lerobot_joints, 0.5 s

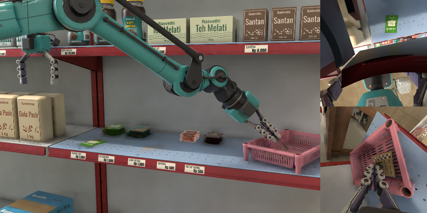R joints 42 77 122 -18 45 115, 670 -822 696, 38 -64 -67, -35 58 -74, 1. L joints -26 31 121 0 90 26, 539 -72 843, 0 0 -100, 0 -100 0, 116. Torso joints 18. Camera -349 -863 935, 92 36 -15, 37 -93 -1
{"right_j1.pos": 41.6, "right_j2.pos": 77.1, "right_j3.pos": 121.7, "right_j4.pos": -18.4, "right_j5.pos": 44.8, "right_j6.pos": 115.1, "right_grip.pos": 1, "left_j1.pos": -26.1, "left_j2.pos": 31.1, "left_j3.pos": 120.6, "left_j4.pos": 0.0, "left_j5.pos": 89.9, "left_j6.pos": 26.1, "left_grip.pos": 100, "t1.pos": 17.7}

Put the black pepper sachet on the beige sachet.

{"right_j1.pos": 41.8, "right_j2.pos": 77.8, "right_j3.pos": 119.8, "right_j4.pos": -16.3, "right_j5.pos": 48.0, "right_j6.pos": 113.5, "right_grip.pos": 31, "left_j1.pos": -26.1, "left_j2.pos": 31.1, "left_j3.pos": 120.6, "left_j4.pos": 0.0, "left_j5.pos": 89.9, "left_j6.pos": 26.1, "left_grip.pos": 100, "t1.pos": 17.7}
